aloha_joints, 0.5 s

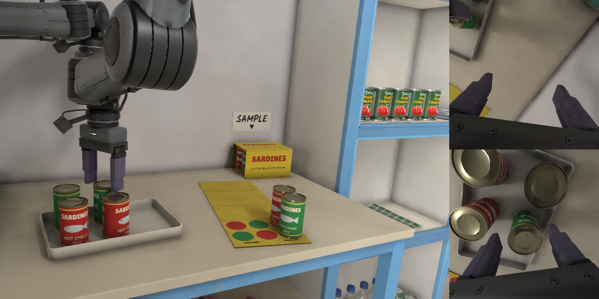R joints -3 -3 -76 82 35 -83 30, 146 125 100, 0 0 -100, -20 98 0, 72. L joints -33 2 7 135 24 -103 -29, 228 319 251, 0 0 -100, 0 100 0, 94. Torso joints 711. Base. Camera -255 -583 361, 73 65 -22, 68 -73 6
[-0.585, 0.032, 0.122, 2.359, 0.424, -1.801, -0.499, 1.00, -0.059, -0.051, -1.332, 1.436, 0.604, -1.454, 0.526, 0.77, 0.711, 0.000, 0.000, 0.000]

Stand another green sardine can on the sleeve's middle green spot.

[-0.584, 0.032, 0.123, 2.359, 0.425, -1.801, -0.500, 1.00, -0.084, -0.071, -1.292, 1.373, 0.574, -1.390, 0.519, 0.47, 0.711, 0.000, 0.000, 0.000]
